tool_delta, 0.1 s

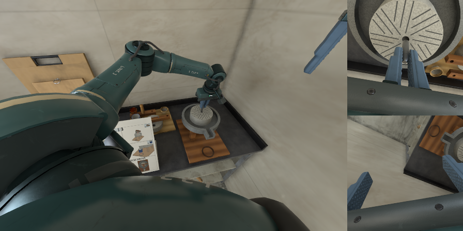R 294 83 171, 0 100 0, -77 0 63, 110. L 165 418 496, -5 98 21, -98 0 -22, 10. Base. Head 39 45. Camera 654, 0 71 71, 100 0 0

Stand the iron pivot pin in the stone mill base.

R500500500 L503499512500500500490 B500500500
